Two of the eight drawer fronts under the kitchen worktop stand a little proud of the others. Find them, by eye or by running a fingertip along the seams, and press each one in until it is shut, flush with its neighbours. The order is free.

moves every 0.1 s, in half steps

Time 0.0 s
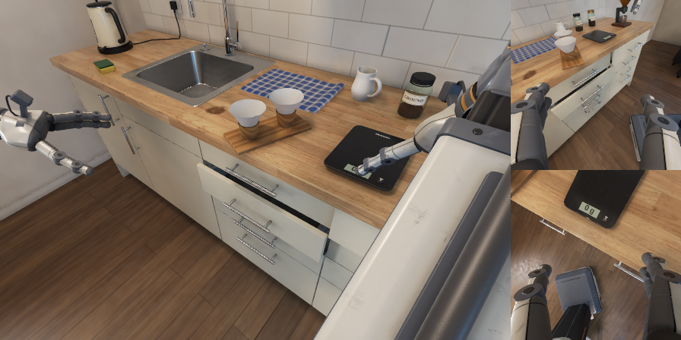C544 R560579326492594533599512490126t500425646i512574647m488574647e549531290 L411580358587546518513514402126t500575645i512426647m488426647e369555323

R501498498 L501498498t500499500i500501500m500501500
L512510496500498500500t500491500i500509500m500509500
L532528496497496501500t500488500i500512500m500512500
L556548495497494503500t500489500i500511500m500511500
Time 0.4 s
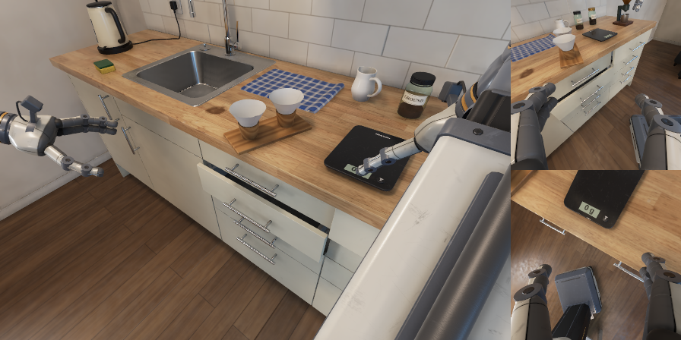C544 R561579326492594533599512490126t500425646i512574647m488574647e550531290 L416584357586547519515513402112t500565646i512436647m488436647e371557322

L575562492497492503500t500492500i500511500m500511500
L584570491496490505500t500493500i500511500m500511500
L584572491496490505500t500494500i500511500m500511500
L584572491494490504500t500494500i500511500m500511500
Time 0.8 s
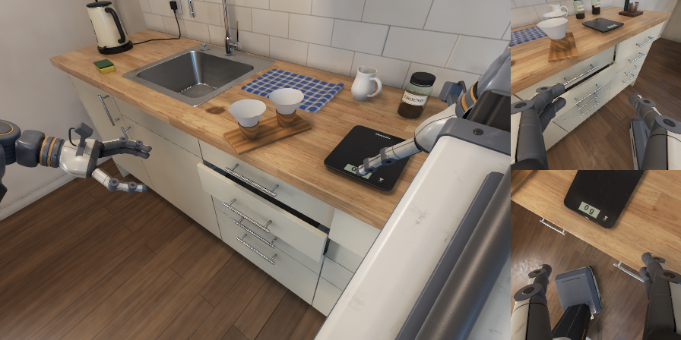C544 R561579326492594533599512490126t500425646i512574647m488574647e550531290 L433599356584550523521510403090t500557646i512449647m488449647e386568318

R498498499 L584572491494490504500t500494500i500511500m500511500
L584572491496490505500t500493500i500511500m500511500
L584572491497490503500t500492500i500504500m500504500
L584574491497492503500t500491500i500505500m500505500
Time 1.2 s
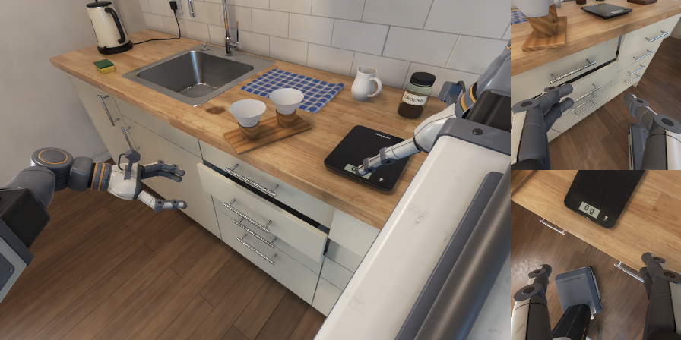C544 R560579326492594533599512490126t500425646i512574647m488574647e549532290 L451615355581552527527507404072t500548646i512459647m488459647e402579313

L585572494496492505500t500491500
L585572494496490505500t500502500i500501500m500501500
L583572493497490503500t500494499i500508499m500508499
L583572493497492503500t500496500i500501500m500501500
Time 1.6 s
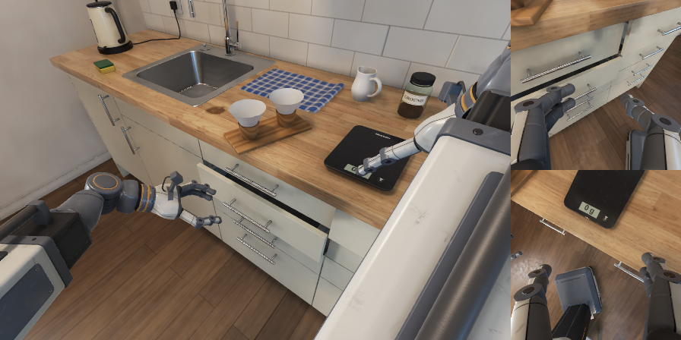C544 R560579326492594533599512490126t500425646i512574647m488574647e549532290 L468631354578555531533506406061t500543646i512464647m488464647e417590311

L583572493495492502500t500496500
L583572493495492502500t500498500
L583572493496492505500i500499500m500499500
L583572493496492505500
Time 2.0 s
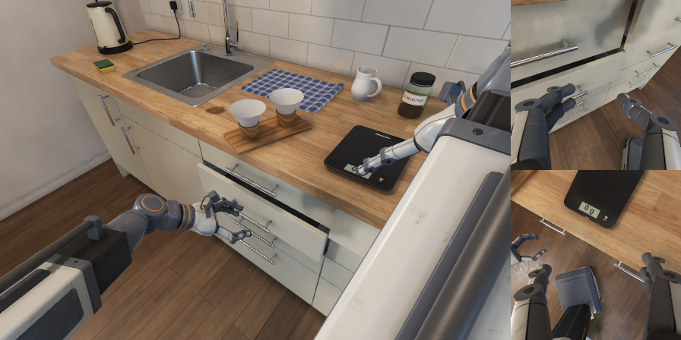C544 R560579326492594533599512490126t500425646i512574647m488574647e549532290 L486646353575558533538503408060t500539646i512462647m488462647e433601310

L585572494497492503500
L585572494497492503500
L584572496497492503500
L577566497495494502500
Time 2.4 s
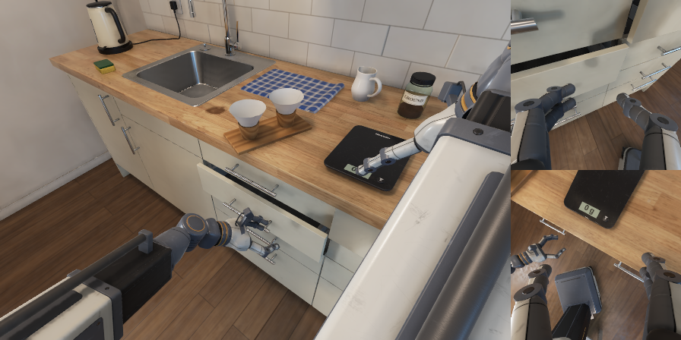C544 R561579326492594533599512490126t500425646i512574647m488574647e549532290 L504662352572560535543501410060t500539646i512462647m488462647e449613309

L567558500497494501500
L555542503497496501500
L541526506
L528512511499498502500
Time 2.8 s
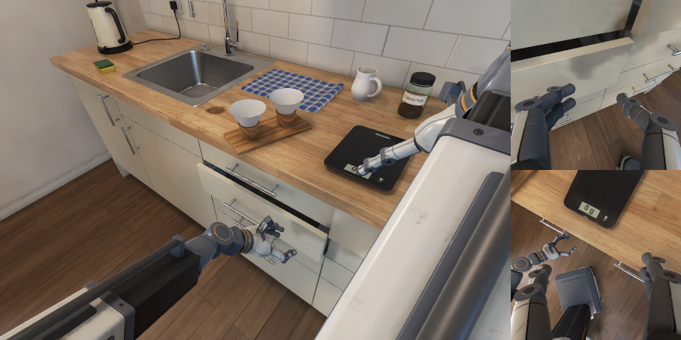C544 R561579326492594533599512490126t500425646i512574647m488574647e549532290 L515670354570562536545500411060t500539646i512462647m488462647e460621311

L517502516
L514496519
L512496518
L513498516
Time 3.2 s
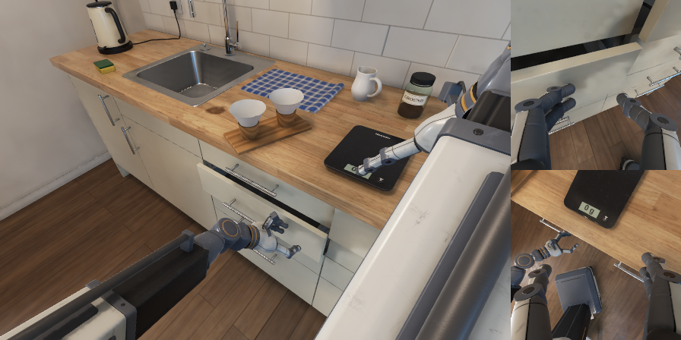C544 R561579326492594533599512490126t500425646i512574647m488574647e549532290 L518670357570562536546500411060t500539646i512462647m488462647e464622314

L511498515
L511496515
L513496516
L512498513i500497501
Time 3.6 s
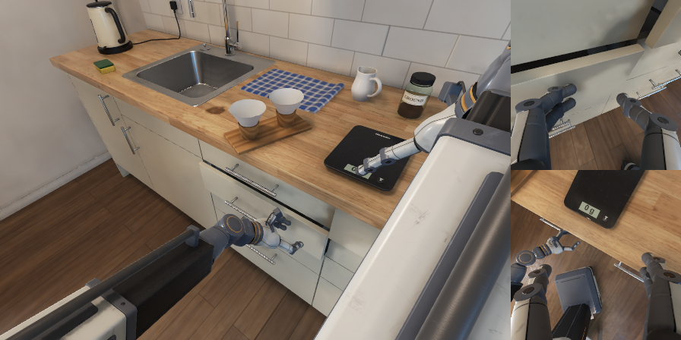C544 R560579326492594533599512490126t500425646i512574647m488574647e549532290 L520670360569562536546500411059t500539646i512464646m488462647e466622317

L510498513
L510498513
L510498513i500496501
L509498510i500496500
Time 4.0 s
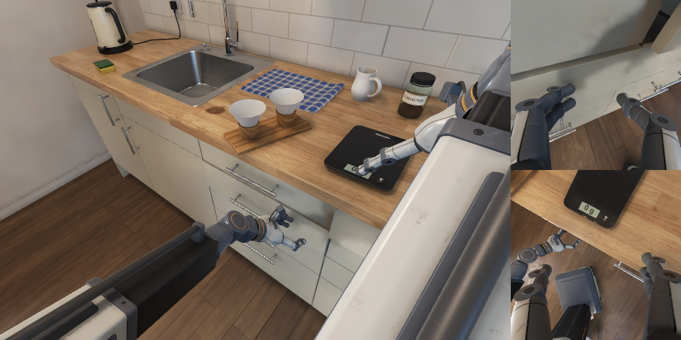C544 R561579326492594533599512490126t500425646i512574647m488574647e549532290 L522670363570562536546500411060t500539646i512461647m488462647e468622320

L505498509i500499500
L502496505i500501500
Li500502500
L500496500
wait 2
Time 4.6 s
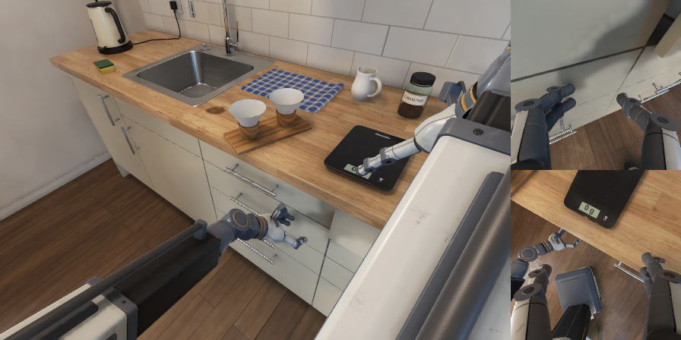C544 R561579326492594533599512490126t500425646i512574647m488574647e549532290 L523670364570562536546500411060t500539646i512462647m488462647e469622321

L498498499
hold
L496496498
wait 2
L500494496501500498500
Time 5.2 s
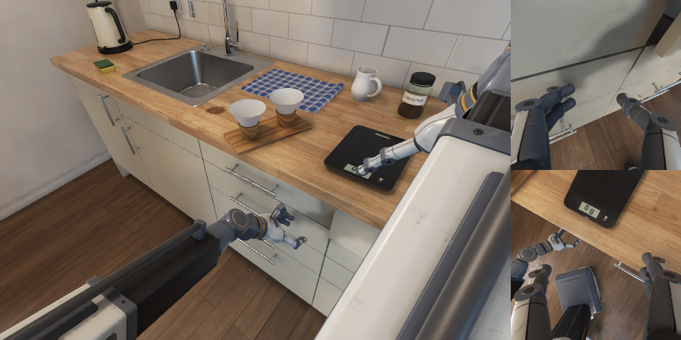C544 R561579326492594533599512490126t500425646i512574647m488574647e549532290 L523670364570562536546500411060t500539646i512462647m488462647e469622321

L505484476
L513470451502500496500
L524452430504502495500
L534438417505502493500
